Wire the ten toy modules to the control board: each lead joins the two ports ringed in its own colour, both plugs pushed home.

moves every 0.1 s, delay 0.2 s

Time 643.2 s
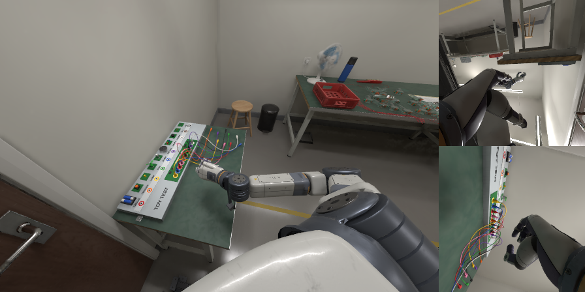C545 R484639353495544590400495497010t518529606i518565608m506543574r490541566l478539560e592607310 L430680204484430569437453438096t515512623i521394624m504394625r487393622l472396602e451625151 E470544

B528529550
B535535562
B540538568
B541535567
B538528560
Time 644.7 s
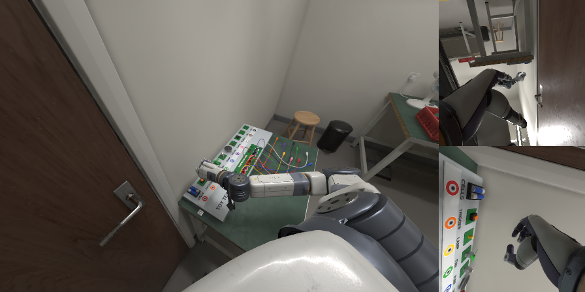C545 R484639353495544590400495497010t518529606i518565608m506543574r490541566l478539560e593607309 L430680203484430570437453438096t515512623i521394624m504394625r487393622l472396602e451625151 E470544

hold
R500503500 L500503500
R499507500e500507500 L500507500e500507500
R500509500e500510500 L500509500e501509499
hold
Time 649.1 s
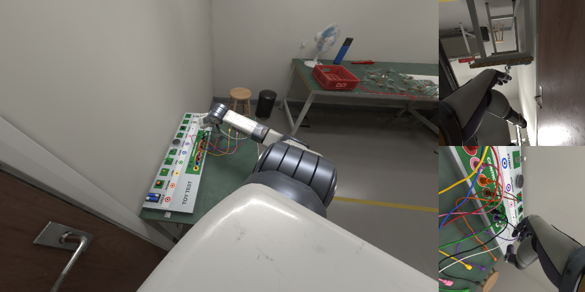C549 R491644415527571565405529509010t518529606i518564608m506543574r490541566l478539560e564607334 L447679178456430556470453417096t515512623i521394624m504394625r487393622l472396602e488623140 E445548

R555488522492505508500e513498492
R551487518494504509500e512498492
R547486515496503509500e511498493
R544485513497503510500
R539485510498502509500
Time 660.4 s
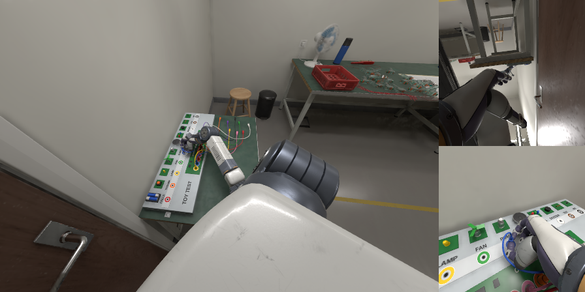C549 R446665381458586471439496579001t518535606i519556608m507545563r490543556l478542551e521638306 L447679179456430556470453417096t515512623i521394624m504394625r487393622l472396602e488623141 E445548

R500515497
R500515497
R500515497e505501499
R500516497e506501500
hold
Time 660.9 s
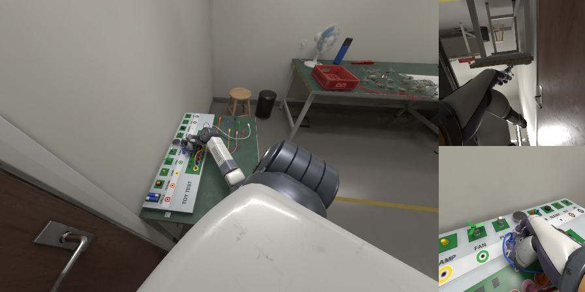C549 R446667381457586472439496579001t519535606i519557608m507545563r490543556l478542551e521638306 L447679179456430556470453417096t515512623i521394624m504394625r487393622l472396602e488623141 E445548

hold
R499509498
R499504499
R499500499
R499497500
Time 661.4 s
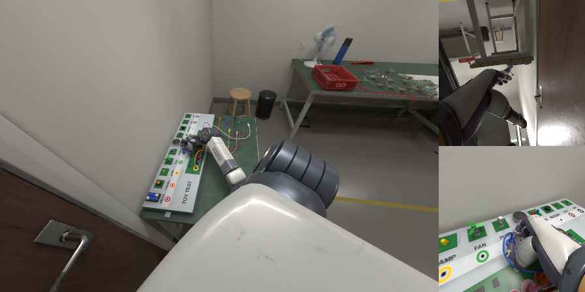C549 R447667381457586471439496579001t519535606i519556608m507545563r490543556l478542551e522638306 L447679179456430556470453417096t515512623i521394624m504394625r487393622l472396602e488623141 E445548

hold
hold
Rt503525483
hold
hold
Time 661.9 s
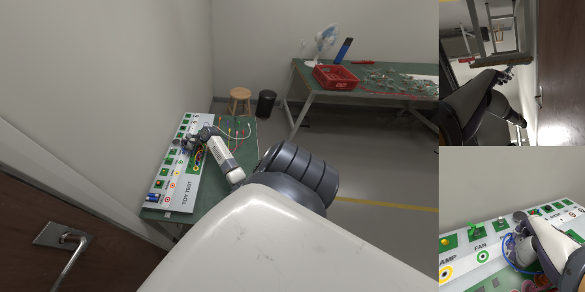C549 R447666380458586470439498579000t518535607i519556609m507545563r490543556l478542551e522638306 L447678178456430556470453417096t515512623i521394624m504394625r487393622l472396602e489623140 E445548

Rt503523485i505479484m500500501r500500501
R499499500t501513493i502489492m500499505r500499502l501498502
R499500500t500499498i500503497m500499509r500498506l501498506
Rt499494501i499508499m500499509l501498508
R500500500t500493502i499509500
R501499500500500500500t500494502r500500502l500500502
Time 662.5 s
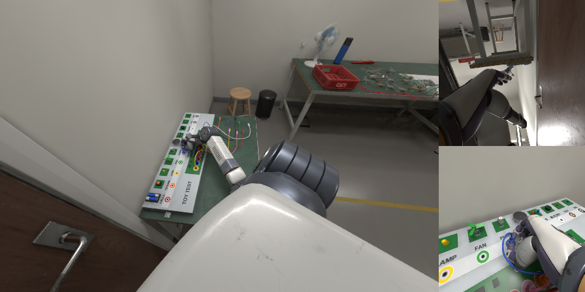C549 R447666380458586470439497579000t518535606i518557608m507544568r490541559l479540554e522638306 L447679178456430556470453417096t515512623i521394624m504394625r487393622l472396602e488623140 E445548

R502496501t500499499i500502500m500500502r500500502l500500501
R505491503r500500502
R513478509501499500500i500499500r500500502
R524464516503498499500r500500502
R535455523508495496500
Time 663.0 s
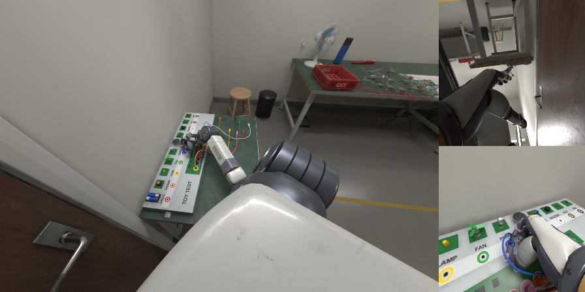C549 R448664381458586470439497579010t518529606i518565608m507543575r490541564l479539560e524637307 L447679178456430556470453417096t515512623i521394624m504394625r487393622l472396602e489623140 E445548

R544453528513492494500
R550457531517489492500
R554461534520487491500e534479528
R556466535522485490500e534478525
R558470536523485490500
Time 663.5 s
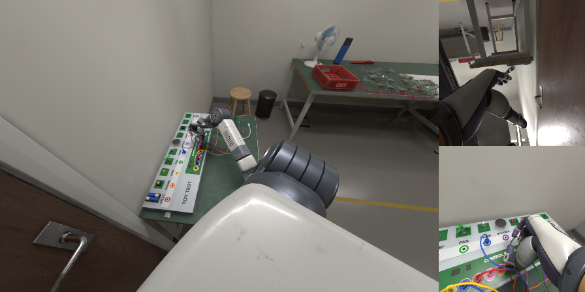C549 R467644394469593483429489570010t518529606i518564608m507543575r490541566l479539560e538630320 L447679178456430556470453417096t515512623i521394624m504394625r487393622l472396602e488623140 E445548

R559475536523485489500
R559478536523485489500
R560481537524484489500
R560484537525484489500
R562486538526483489500
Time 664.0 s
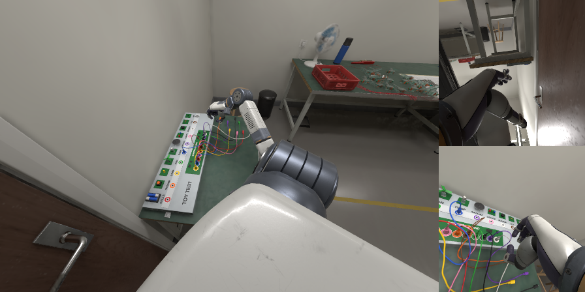C549 R494631410485598511413481546010t518529606i518564608m507543575r490541566l479539560e551621327 L447679178456430556470453417096t515512623i521394624m504394625r487393622l472396602e488623140 E445548

R562489538525483489500
R563491538526483488500
R562495537526484488500
R559499535524485489500
R553502532521487490500
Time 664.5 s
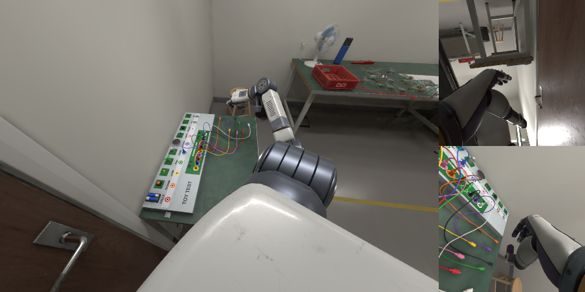C549 R527624431494585552401487510010t518529606i518564608m507543575r490541566l479539560e564609332 L447679178456430556470453417096t515512623i521394624m504394625r487393622l472396602e488623140 E445548

R541507525515491493500
R529511518510494495500
R515510510
R506507504
hold
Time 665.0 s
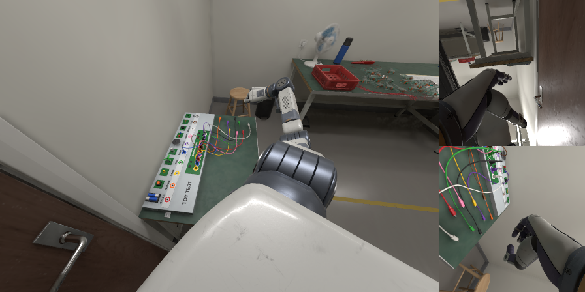C549 R547626444493570571400499492010t518529606i518564608m507543575r490541566l479539560e566603336 L447679178456430556470453417096t515512623i521394624m504394625r487393622l472396602e488623140 E445548

hold
R499501500
hold
hold
R500501500 L500502500
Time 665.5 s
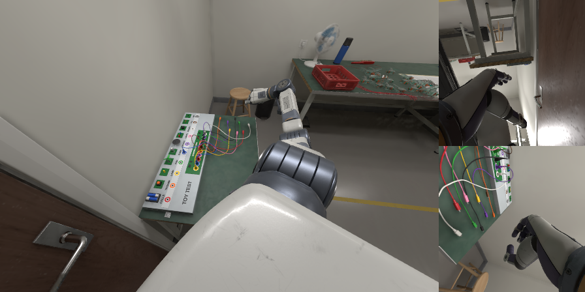C549 R548628445494569572400500491010t518529606i518564608m507543575r490541566l479539560e565603337 L447679178456430556470453417096t515512623i521394624m504394625r487393622l472396602e488623140 E445548

R500506500e498508500 L500506500e500506500
R500513500e498515500 L500513500e500513499
R500521500e499522500 L500520500e500521500
R500526500e500524500 L500526500e497526502
R500528500e499525499 L500529500e495528503
R500526500e500524500 L500526500e497526502
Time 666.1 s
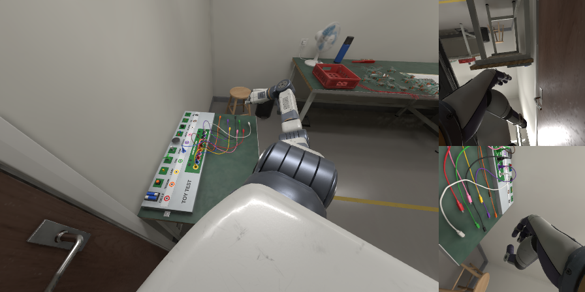C549 R548628445494569572400500491010t518529606i518564608m507543575r490541566l479539560e565604337 L447679178456430556470453417096t515512623i521394624m504394625r487393622l472396602e488625141 E445548

R500524500e500523500 L500524500e499524500
R500523500e500523500 L500522500e501522499
R501523500e500523500 L500523500e501522499
R500524500e500524500 L500524500e500524500
R500524500e500524500 L500524500e500524501
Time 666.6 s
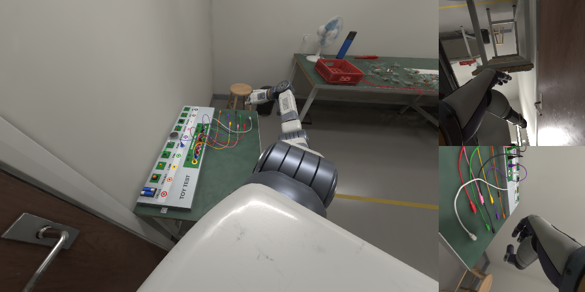C549 R548629445494569572400500491010t518529606i518564608m507543575r490541566l479539560e564605337 L447680178456430556470453417096t515512623i521394624m504394625r487393622l472396602e487626141 E445548

R500524500e500524500 L500524500e500524501
R500523500e500523500 L500523500e501523500
R500522500e500523500 L500522500e501522499
R500519500e501522500 L500520500e503520498
R500515500e502520500 L500515500e506516496
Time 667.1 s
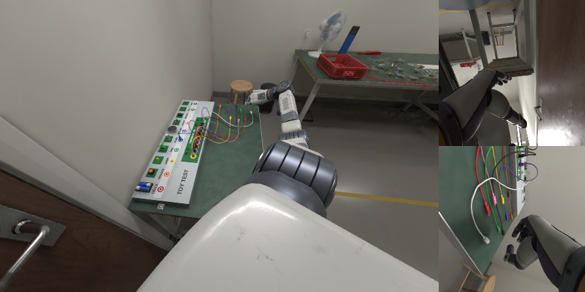C549 R548629445494569572400500491010t518529606i518564608m507543575r490541566l479539560e565604337 L447680178456430556470453417096t515512623i521394624m504394625r487393622l472396602e487626141 E445548

Re501512500 L500508500e505509497
hold
hold
hold
hold
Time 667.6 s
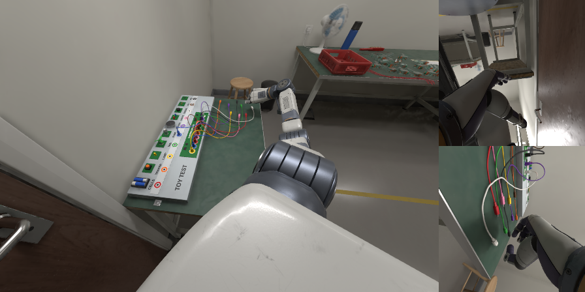C549 R548627445494569572400500491010t518529606i518564608m507543575r490541566l479539560e565603337 L447679178456430556470453417096t515512623i521394624m504394625r487393622l472396602e488623140 E445548

hold
hold
R501500499e505498499
R502500498500498500500e512493497
R503500497500497500500e518488496
R503501496e517488497
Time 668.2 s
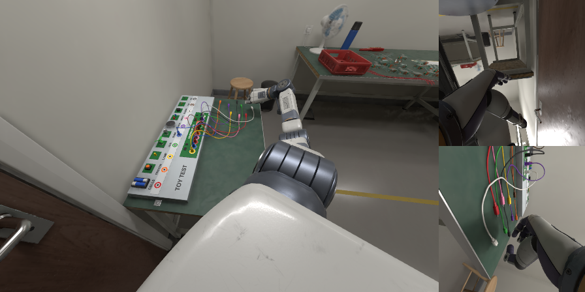C549 R549627445494569572400500491010t518529606i518564608m507543575r490541566l479539560e567602336 L447679178456430556470453417096t515512623i521394624m504394625r487393622l472396602e489623140 E445548

R502501497500498500500e512490497
hold
hold
hold
R500507504502500503500
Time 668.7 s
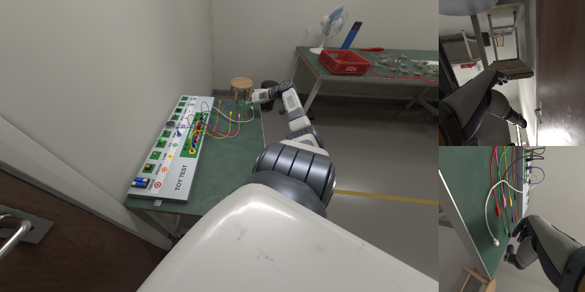C549 R549628444491569571401500487010t518529606i518564608m507543575r490541566l479539560e572598335 L447679178456430556470453417096t515512623i521394624m504394625r487393622l472396602e488623140 E445548

R500516509504501505500
R500528513506501507500
R499532514507501507500
R499527509505500505500
R499515504
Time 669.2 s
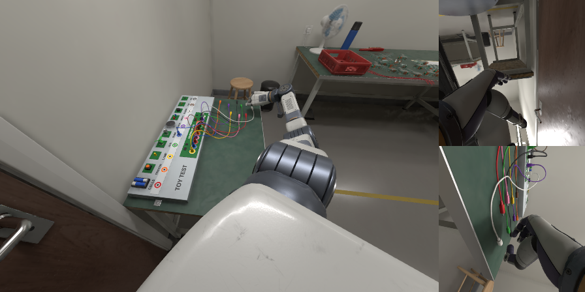C549 R549634447487564575401494488010t518529606i518564608m507543575r490541566l479539560e566601338 L447679178456430556470453417096t515512623i521394624m504394625r487393622l472396602e488623140 E445548

hold
R500502499
hold
R500502500
Rt502500501
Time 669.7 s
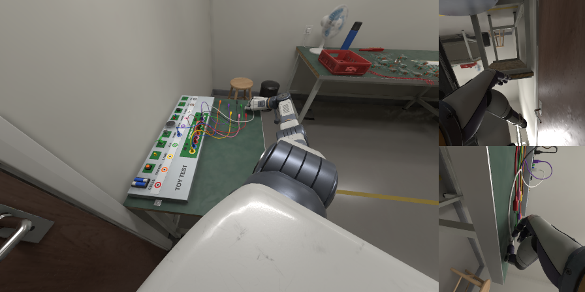C549 R549639449485561578401492488010t517529606i518564608m507543575r490541566l479539560e563601340 L447679178456430556470453417096t515512623i521394624m504394625r487393622l472396602e488623140 E445548

hold
Rt501504501i500495500
Rt501505500
Ri501495500
Ri501495500
Ri501495500
Rt501498500i500495500
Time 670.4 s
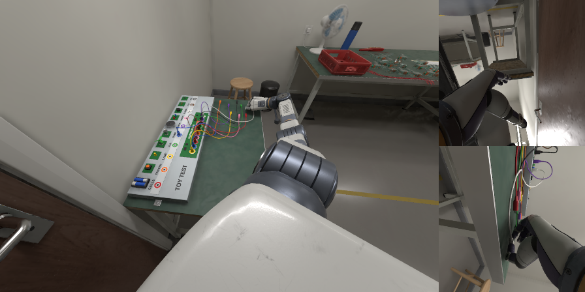C549 R549640449485561578401492488003t516533606i518559608m507543575r490541566l479539560e563601340 L447679178456430556470453417096t515512623i521394624m504394625r487393622l472396602e488623140 E445548

Rt501500499i500498498m499500499
Rt501504498i501496497m500500497r500500498l500500498
Rt502509496i502493495r500500497l501500497
Rm500500497
R500500500t501509496i501491495m500500497r500500497l501501497
